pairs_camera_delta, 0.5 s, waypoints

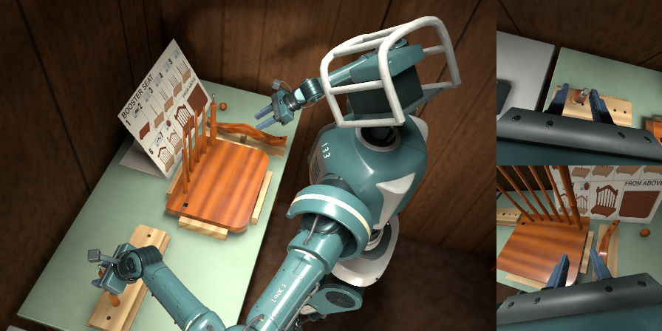R 38 -150 1540, -78 44 44, -10 -79 61, 40. L -364 271 1128, -67 29 68, 28 -75 60, 40. Base. Camera 1302, 7 -61 -79

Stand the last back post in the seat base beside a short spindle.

R: position x=+0 y=+0 z=+0 | L: position x=+0 y=+0 z=+0 grip=-40 | base forward=+0 left=+0 turn_left=+0.0
